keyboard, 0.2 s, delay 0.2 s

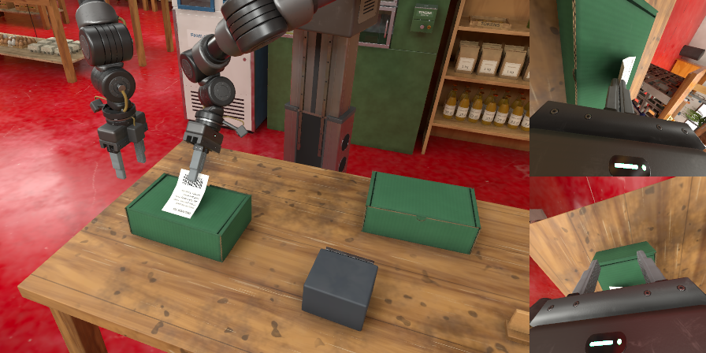R -315 520 814, 0 100 0, 37 0 93, 66. L -163 536 791, -24 76 -60, -29 -64 -71, 0. Base. Camera 665, 0 56 83, 100 -1 0

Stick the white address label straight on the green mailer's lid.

L> f6 w1 z16
